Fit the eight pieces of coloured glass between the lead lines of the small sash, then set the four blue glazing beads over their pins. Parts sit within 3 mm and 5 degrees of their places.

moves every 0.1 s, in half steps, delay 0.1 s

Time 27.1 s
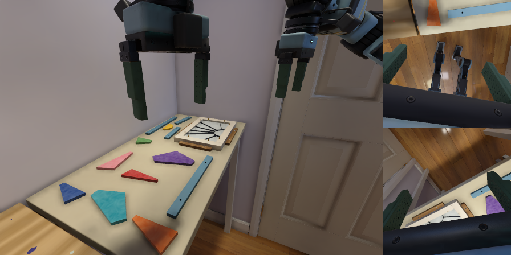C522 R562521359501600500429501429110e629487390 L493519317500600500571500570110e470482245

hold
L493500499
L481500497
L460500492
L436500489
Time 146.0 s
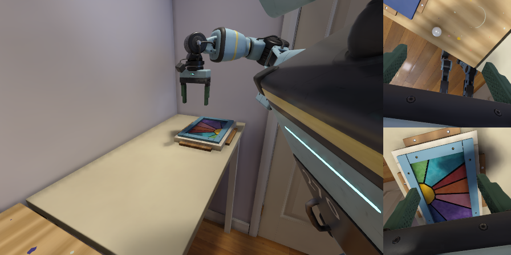C522 R504540418500600500409500542090e579494433 L445519252500600500510500599110e490487194

hold
R499500502499500502500
hold
hold
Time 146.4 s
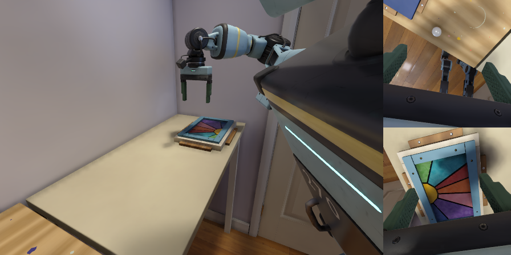C522 R504539418500600500409500542090e579494433 L445519252500600500510500599110e490487194

hold
hold
hold
hold
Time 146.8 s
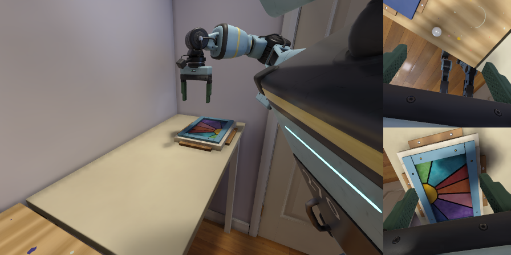C522 R504539418500600500409500542090e579494433 L445519252500600500510500599110e490487194

hold
hold
hold
hold
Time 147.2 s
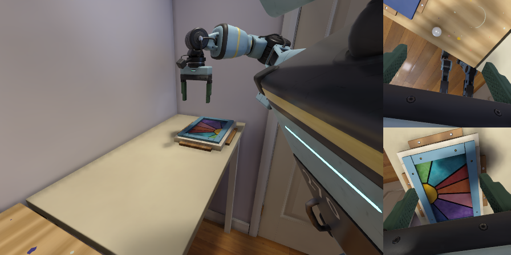C522 R504539418500600500409500542090e579494433 L445519252500600500510500599110e490487194

done
